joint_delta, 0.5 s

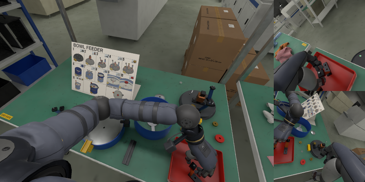R joints 81 87 -62 116 114 -74 -25, 419 -332 1132, -1 0 -100, 58 82 0, 23, tips 15 21 124, 15 74 126, 6 44 74, -10 40 66, -21 40 59. L joints 53 8 -76 105 76 -72 -30, 295 -133 909, -3 0 -100, 47 88 -2, 22, tips 15 -28 124, 23 -65 126, 7 -65 125, -10 -43 56, -22 -42 51. Torso joints 729. Base. Head 20 48. Camera 124 27 1439, 63 23 -74, 34 -94 0

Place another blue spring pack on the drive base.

R500500500500500500500499t500500500i500500500m500499500r500500500l499500500 L531491525522525471534514t500507500i500492500m499494500r500503508l501504507 B500500500
